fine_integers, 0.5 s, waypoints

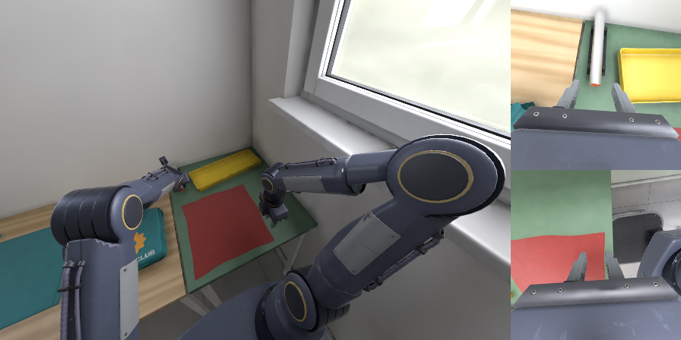R 310 -248 130, 0 0 -100, -100 6 0, 32. L 694 27 99, 64 1 -77, 2 -100 0, 56. Base. Camera 46 -40 692, 64 -35 -68, -47 -88 0
31025,-24761,12972,-21569,22797,12,3193,69357,2684,9884,-29489,-271,-10751,5629,0,0,0

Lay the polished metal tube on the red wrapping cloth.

31035,-24751,12972,-21573,22800,15,3193,77930,2920,5738,-29492,-271,-10747,5229,-4,2,-4
